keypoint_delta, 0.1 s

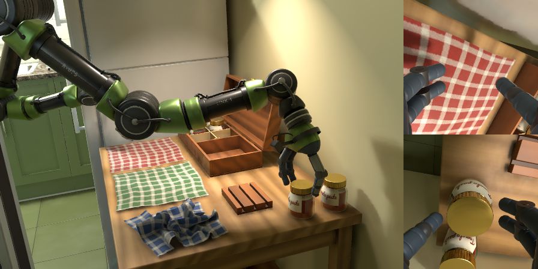R 211 442 870, 0 100 0, -53 1 85, 66, tips 0 -42 145, 12 41 146, -12 41 146. L -270 456 1414, 34 91 23, 75 -41 52, 59, tips 0 39 145, 12 -37 147, -12 -37 147. Base. Camera 522, -2 33 94, 100 7 0

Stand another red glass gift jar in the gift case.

R500500500497500505503500495t500505500i500495500m500495500 L500500500503498503497502498t500500500i500500500m500500500 B500500500
